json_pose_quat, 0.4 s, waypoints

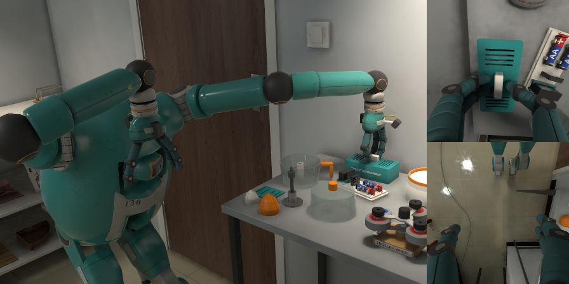R 353 -117 209, 0 0 -100, 0 100 0, 126, tips 0 -75 146, 12 74 147, -12 74 147. L 561 579 67, -1 0 -100, -1 -100 0, 26, tips 0 22 145, 12 -21 147, -12 -21 147. Base. Camera 1214 -751 643, -68 66 -33, 72 69 -8
{"right": {"position": [0.353, -0.117, 0.209], "rotation": [0.000, 0.000, 1.000, 0.000], "gripper": 0.126, "thumb": [0.000, -0.075, 0.146], "index": [0.012, 0.074, 0.147], "middle": [-0.012, 0.074, 0.147]}, "left": {"position": [0.561, 0.579, 0.067], "rotation": [0.001, 1.000, -0.007, -0.003], "gripper": 0.026, "thumb": [0.000, 0.022, 0.145], "index": [0.012, -0.021, 0.147], "middle": [-0.012, -0.021, 0.147]}, "base": [0.000, 0.000, 0.000]}

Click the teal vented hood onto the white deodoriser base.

{"right": {"position": [0.354, -0.117, 0.209]}, "left": {"position": [0.562, 0.579, 0.067], "gripper": 0.017, "thumb": [0.000, 0.017, 0.145], "index": [0.012, -0.016, 0.147], "middle": [-0.012, -0.016, 0.147]}}
